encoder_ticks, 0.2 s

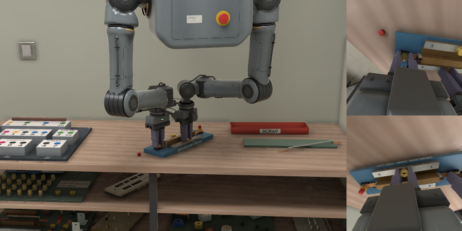R joints 1 3 -26 89 -60 -87 -131, 331 -48 47, 0 0 -100, -60 80 0, 21. L joints -12 7 -42 101 50 -87 26, 279 87 47, 0 0 -100, 54 -84 0, 20. Torso joints 635. Base. Camera -1661 489 713, 94 -23 -27, -24 -97 -1
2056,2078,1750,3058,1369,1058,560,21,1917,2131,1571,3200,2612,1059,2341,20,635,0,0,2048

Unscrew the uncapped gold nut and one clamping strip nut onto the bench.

2091,2085,1736,3031,1238,1078,434,36,1931,2109,1556,3178,2754,1063,2478,31,635,0,0,2048
